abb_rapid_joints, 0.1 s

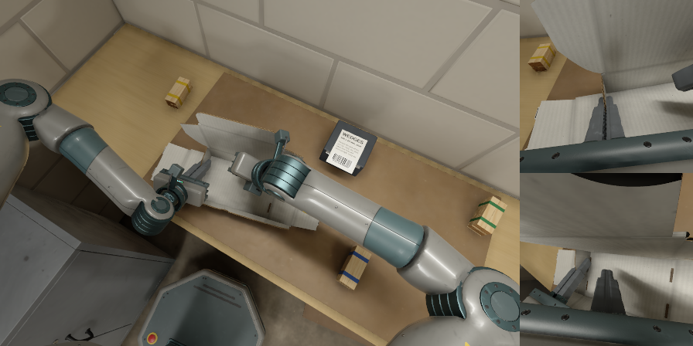R joints 83 38 -91 117 -104 53 -99, 572 -15 97, 19 54 -82, 6 -84 -54, 0. L joints 83 26 -115 132 -160 97 -63, 578 98 36, 77 4 -64, 5 -100 0, 3. Torso joints 755. Base. Camera 354 -176 764, 33 15 -93, 37 -93 -1
T_ROB_R: MoveAbsJ [83.2,38.0,-91.0,117.1,-103.6,53.4,-98.6], vmax, fine, tool0;
T_ROB_R: g_MoveTo 0.0;
T_ROB_L: MoveAbsJ [82.8,25.9,-114.7,131.8,-159.5,97.1,-63.1], vmax, fine, tool0;
T_ROB_L: g_MoveTo 2.5;
Set_torso [755.1];
Set_base [0.0,0.0,0.0];

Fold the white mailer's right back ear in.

T_ROB_R: MoveAbsJ [88.6,29.7,-90.4,121.5,-116.3,62.7,-80.7], vmax, fine, tool0;
T_ROB_L: MoveAbsJ [82.5,26.0,-115.0,131.5,-159.9,96.1,-63.2], vmax, fine, tool0;
T_ROB_L: g_MoveTo 3.0;
Set_torso [754.2];
Set_base [-0.1,0.1,0.0];
